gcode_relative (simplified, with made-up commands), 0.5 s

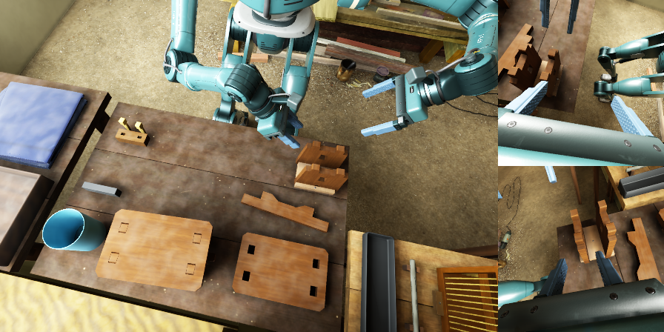R 438 139 841, 0 68 -73, 100 0 -1, 50. L 356 306 879, -1 -64 -77, -100 0 1, 110. Base. Camera 792 72 1397, -40 -6 -92, -20 98 3

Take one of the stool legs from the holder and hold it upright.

T1 G91 G1 X0.7 Y13.9 Z-8.2 A-2.1 B0.1 C0.2 S49.6
